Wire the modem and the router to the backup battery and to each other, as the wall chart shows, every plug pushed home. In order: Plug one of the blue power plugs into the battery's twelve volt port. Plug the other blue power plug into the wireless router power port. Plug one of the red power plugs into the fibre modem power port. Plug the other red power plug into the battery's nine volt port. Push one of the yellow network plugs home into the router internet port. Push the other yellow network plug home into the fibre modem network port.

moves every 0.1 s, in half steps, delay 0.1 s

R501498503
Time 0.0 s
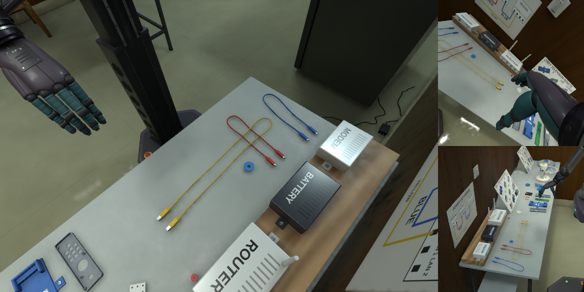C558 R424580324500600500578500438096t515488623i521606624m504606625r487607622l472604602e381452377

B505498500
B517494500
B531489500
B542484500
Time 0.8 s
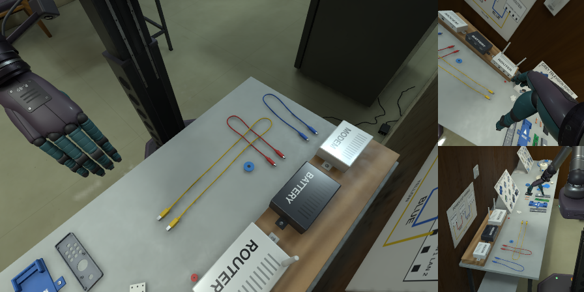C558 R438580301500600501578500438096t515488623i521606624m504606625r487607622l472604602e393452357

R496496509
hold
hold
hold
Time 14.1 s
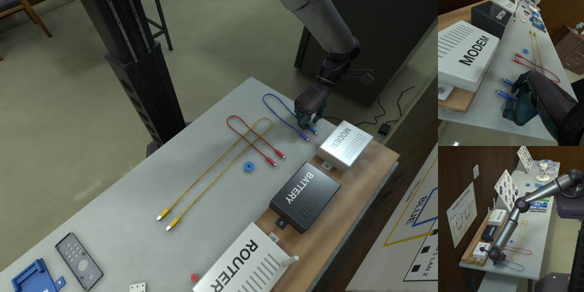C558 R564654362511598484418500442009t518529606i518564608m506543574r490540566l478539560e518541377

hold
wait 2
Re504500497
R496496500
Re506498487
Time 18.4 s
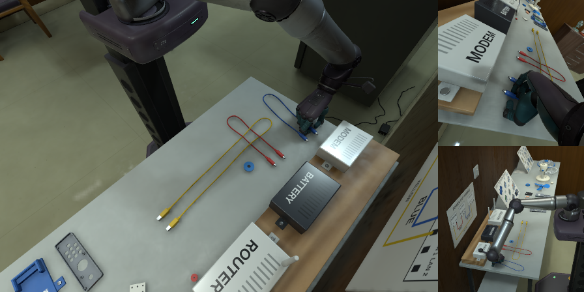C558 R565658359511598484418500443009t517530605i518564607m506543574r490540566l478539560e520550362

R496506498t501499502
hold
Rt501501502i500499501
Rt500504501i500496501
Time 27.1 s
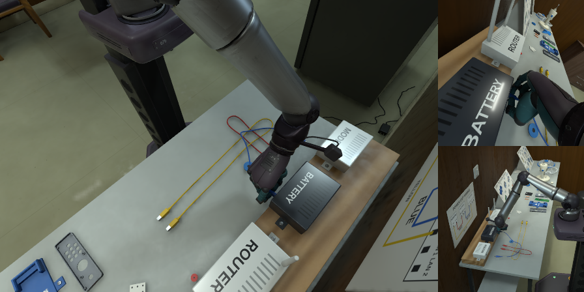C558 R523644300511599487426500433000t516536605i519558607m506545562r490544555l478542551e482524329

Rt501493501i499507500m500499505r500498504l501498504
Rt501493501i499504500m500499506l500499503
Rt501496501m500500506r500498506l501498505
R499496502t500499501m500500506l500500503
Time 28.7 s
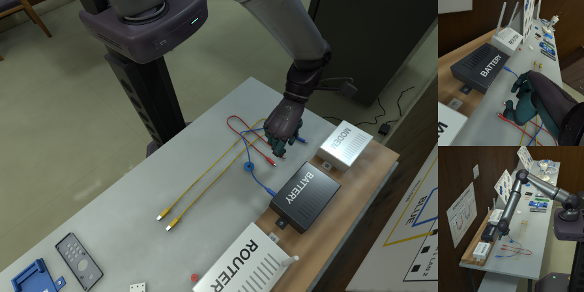C558 R537633330514598488434500425009t517530607i518565607m506544574r490540566l478539559e491516338

R552532596500486500500
R545552581498488499500
R533564562499488497500
R525568545
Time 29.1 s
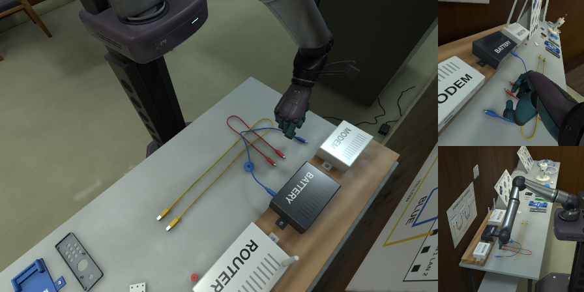C558 R546639346515598489440500420009t517530607i518565607m506544574r490540566l478539559e503521345

R515562534501494498500
R512550526
R506530516
R501514507
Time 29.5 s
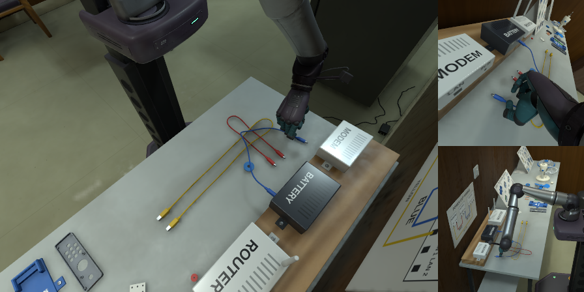C558 R549650352516598489443500418009t517530607i518565607m506544574r490540566l478539559e510531349

hold
hold
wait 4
R498498499
Re496504494
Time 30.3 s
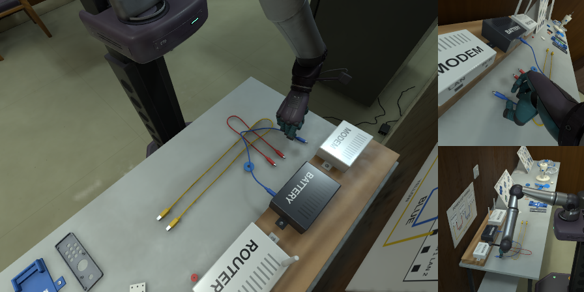C558 R550651353516598489443500418009t517530607i518565607m506544574r490540566l478539559e510532350

hold
hold
hold
R503510495
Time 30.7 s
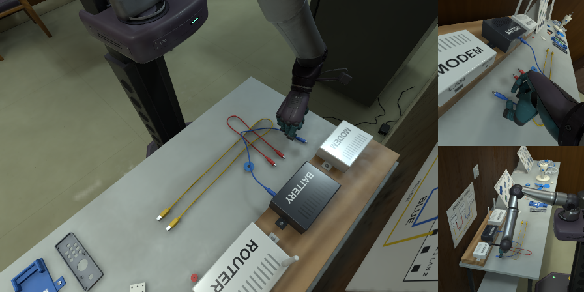C558 R550651352516598489443500418009t517530607i518565607m506544574r490540566l478539559e510533349

R509522491
R514532489500502500500
R515532487
R512528488
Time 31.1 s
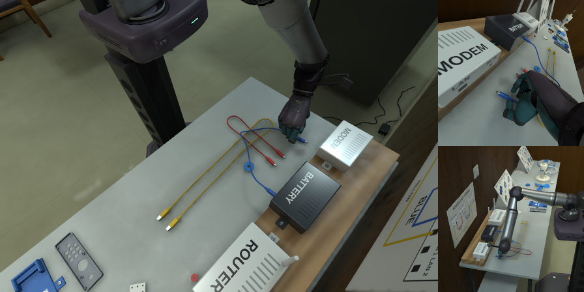C558 R552655351516598489443500418009t517530607i518565607m506544574r490540566l478539559e511536349

R510522489
hold
R501506498
hold
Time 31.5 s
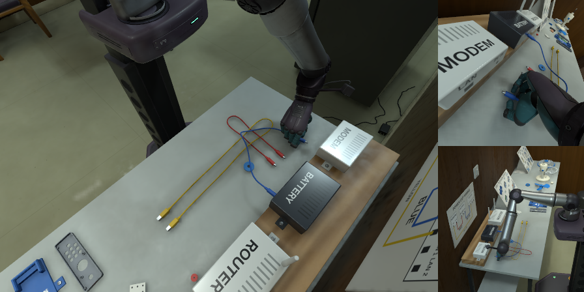C558 R553658350516598489442500418009t517530606i518565607m506544574r490540566l478539559e512540350

Rt501499501
Ri500500501
hold
Rt501504501i500496501
hold
Ri501495500
Rt500503500i500495500
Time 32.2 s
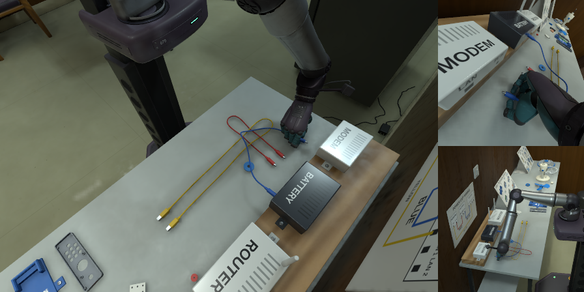C558 R554658349516598489442500418005t517532606i518562608m506544574r490540566l478539559e512540350

Ri500495500
Rt500498501i500496501
Rt501503498i501496498
Rt502516491i503486490m500500498r500500498l501501498
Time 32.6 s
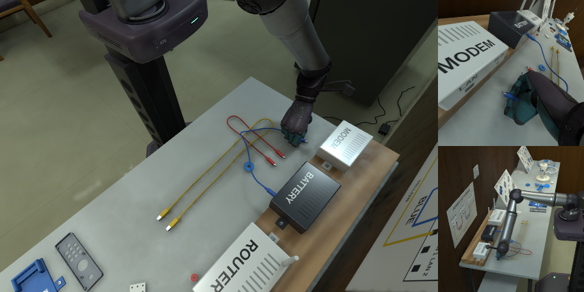C558 R554658349516598489442500418002t517534606i518557608m506544574r490540566l478539559e512540350

Rt504527482i506478482m500500497r500500497
Rt504527481i505476481m500500497r500500497l501500497
R496492503t504527481i506475481m500500497r500500497l500500498
R493480506m500500497r500500497l500500498
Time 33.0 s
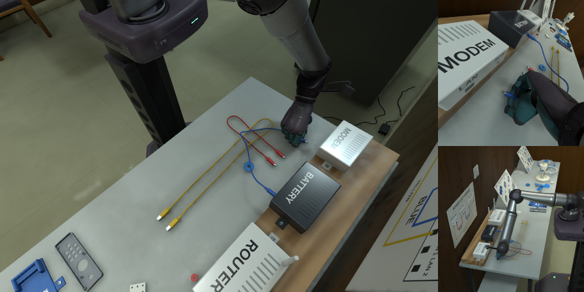C558 R554658349516598489442500418000t518537604i519556606m507544571r490540563l479539557e512540350

R490462506t504525482i506475481m500500497r500500497l500500498
R487446509500502500500t503521486i505477484m500500497r500500497l501501498
R483430512t502517489i504480487m500500497l501501498
R480414515500504500500t501514492i503484490m500500497r500501497l500501498
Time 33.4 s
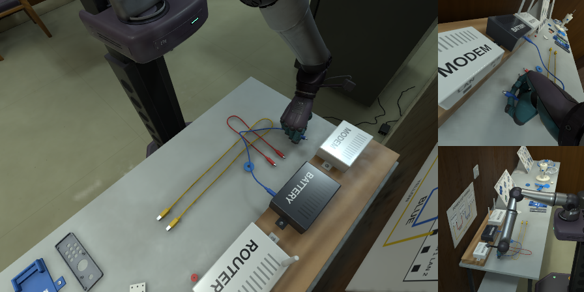C558 R553653350516598489442500418000t518538605i519556607m507544567r490540560l479540554e511536350

R468406507500504500500t501511494i502487492m500500497l500500498
R451404490500506500500t502513492i503485491m500500497r500501498l500500498
R431420463502506501500t503517489i503483488m500501498l500501498
R418448435502506501500t503520487i503480486r499501499l500501499
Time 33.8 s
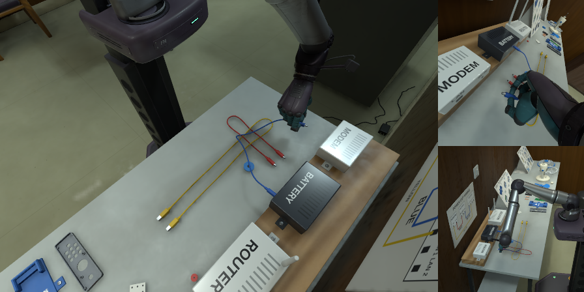C558 R548638352516598489440500420000t517537605i520556607m507544563r490541557l479540552e506523348

R410476415501508503500t504522485i505478484e424460451
R408492405499508502500t503519488i504481487m500501499r499501499l500501499
R405496402499508502500t502515491i503485490
R404498403500508500500t502512493i503487492r500501499
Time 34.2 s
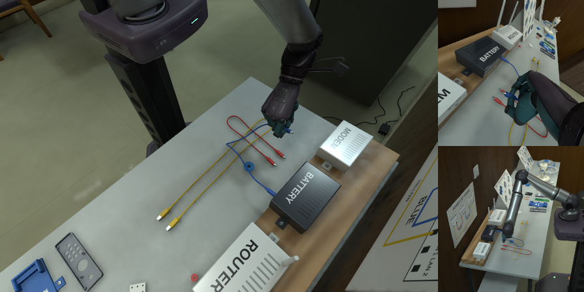C558 R533632339514598489437500422000t518537605i519556607m507545562r490542556l478542551e493514340

R404498403500508500500r500502499
R406500404500508500500i503487492m500500501r500501500l500500501
R407500403499508502500e422484468
R407500403500508500500
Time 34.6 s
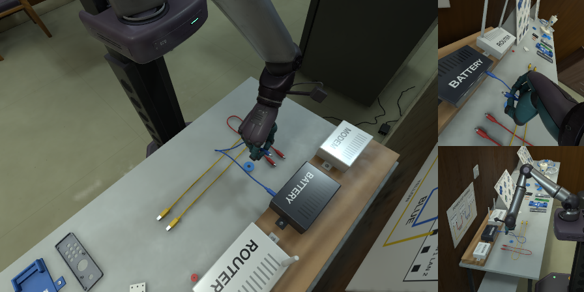C558 R517631322514598488433500425000t518536605i519556607m507546562r490543555l478542550e480509334

R409506403502508501500
R411516402500506500500
R421528405499506502500
R433542408499506502500
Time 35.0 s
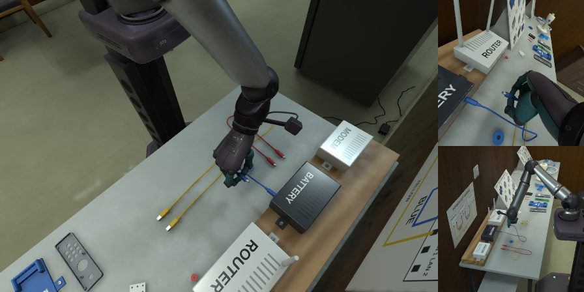C558 R502633305513598488430500428000t518536605i519556607m507546562r490543556l478542551e467507329

R455548417500506500500t502516491i503485490
R482546425t503519489i504482487
R504536440t503522486i505480484
R517526455t504524484i505477482
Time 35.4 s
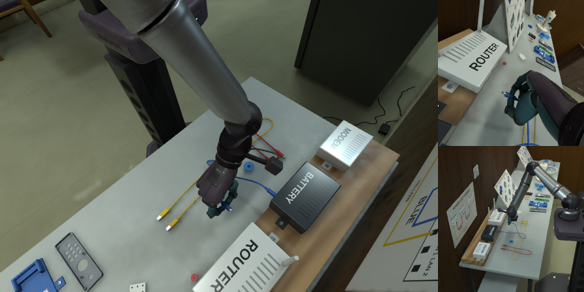C558 R493641289512599488428500431000t518536605i519556607m507546562r490543556l478542551e462513325

R518516471
R514508485t503520488i505481486m500500499r500501499l500500499
R507504494t502516491i503484489m500500498r500501498
Rt502512493i503487492m500500499r500501499
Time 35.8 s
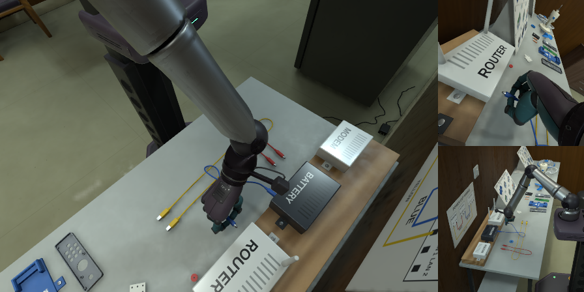C558 R496644283512599488428500431000t518537605i519556607m507546562r490543555l478542551e464519323

hold
hold
hold
Rm500499501r500499501l501500501
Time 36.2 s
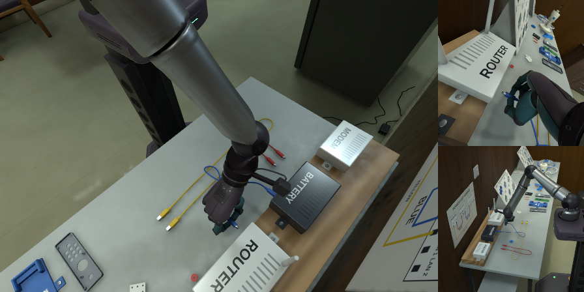C558 R496645283512598488428500431000t518536605i519556607m507545561r490544555l477542550e464519323

R501498503
hold
R501498503
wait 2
R503498499
R504498497
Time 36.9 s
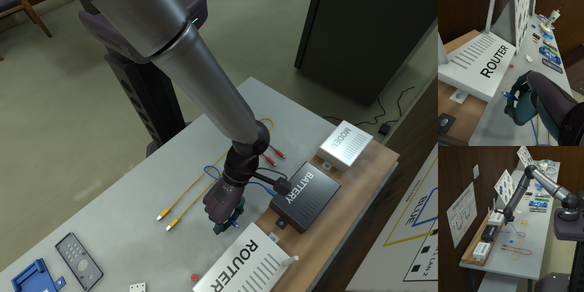C558 R497645283512598488428500431000t518536605i519556607m507545562r490543556l478542551e464519323

R507498494502498501500
R507498494
R508498493
R508498493
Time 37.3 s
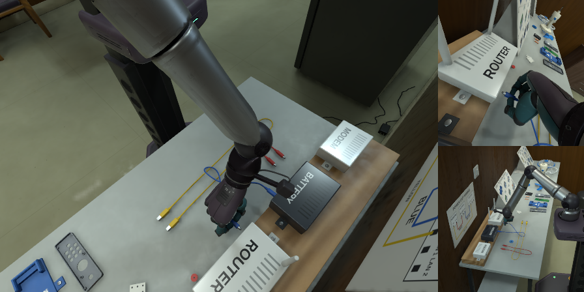C558 R498645282512599488428500430000t518536605i519556607m507545562r490543556l478542551e465519323

R508498493e497508496
R508498493
R508498493
R512498494
